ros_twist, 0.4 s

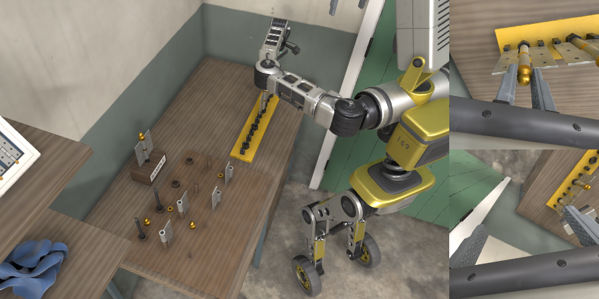R 403 -5 477, 0 0 -100, 0 100 0, 110. L 559 158 152, 1 0 -100, -40 92 -1, 20. Base. Camera -488 846 1082, 59 -26 -76, -40 -92 0

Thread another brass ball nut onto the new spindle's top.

right_twist: {linear: {x: 0.000, y: 0.000, z: 0.000}, angular: {x: 0.00, y: 0.00, z: 0.00}}
right_gripper: {position: 0.110}
left_twist: {linear: {x: 0.000, y: -0.001, z: 0.000}, angular: {x: 0.00, y: 0.01, z: -1.87}}
left_gripper: {position: 0.000}
cmd_vel: {linear: {x: 0.000, y: 0.000}, angular: {z: 0.000}}
